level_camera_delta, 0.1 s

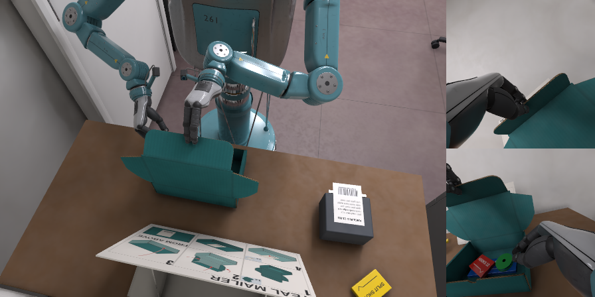R -189 771 518, 71 57 -41, -50 0 -86, 0, tips 15 41 124, 21 51 126, 4 49 125. L -90 610 409, -17 65 -74, 14 76 64, 0, tips 15 -40 124, 21 -52 125, 4 -53 125. Base. Camera 878, -2 85 53, 100 3 0

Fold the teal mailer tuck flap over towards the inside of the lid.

R489484492t500502499i500500500m500501500 L500500500t502484494i499512496m500505498 B500500500
